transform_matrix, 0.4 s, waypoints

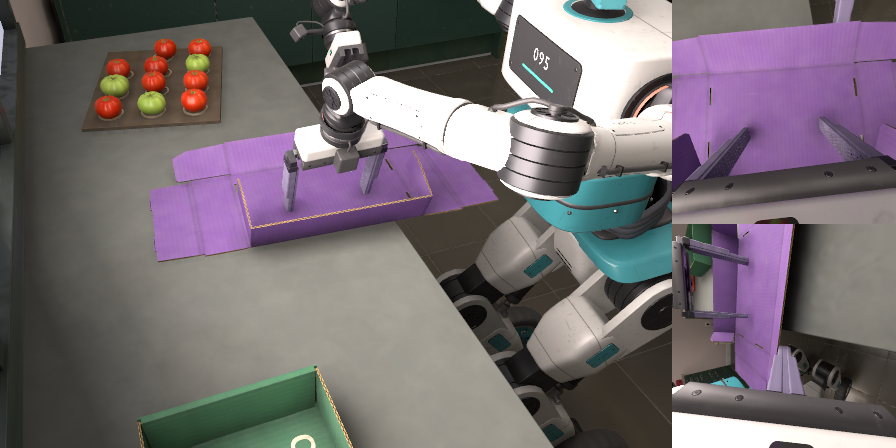R 383 -211 26, -2 71 -70, 1 -70 -71, 0. L 489 -19 18, 5 -35 -94, -99 -12 0, 128. Base. Camera 689 837 673, -19 -75 -63, -97 24 0
right matrix: 1.000 0.012 -0.023 0.383 0.025 -0.700 0.714 -0.211 -0.007 -0.714 -0.700 0.026; gripper: 0.000
left matrix: 0.115 -0.992 0.046 0.489 -0.929 -0.124 -0.349 -0.019 0.352 -0.003 -0.936 0.018; gripper: 0.128
base: 0.000 0.000 0.000

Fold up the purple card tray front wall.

right matrix: 1.000 0.014 -0.013 0.423 0.019 -0.658 0.753 -0.180 0.002 -0.753 -0.658 0.050
left matrix: 0.102 -0.994 0.041 0.486 -0.934 -0.110 -0.340 -0.020 0.342 -0.004 -0.940 0.002
